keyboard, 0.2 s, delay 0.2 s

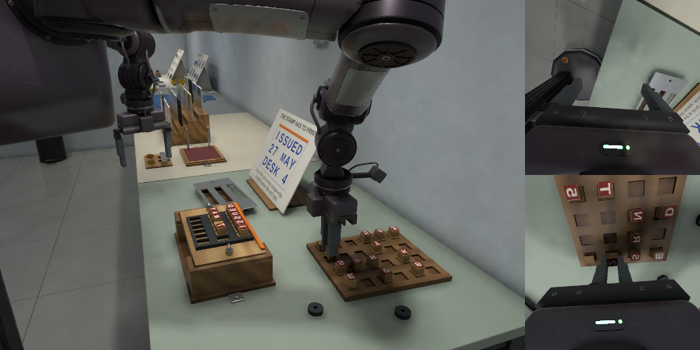R 126 401 653, 1 100 0, 27 0 -96, 17. L -309 312 959, 0 100 0, 82 0 57, 110. Base. Camera 1203, 0 36 93, 100 1 0

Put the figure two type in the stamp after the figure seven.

R> a22 r20 s2 q12 x17
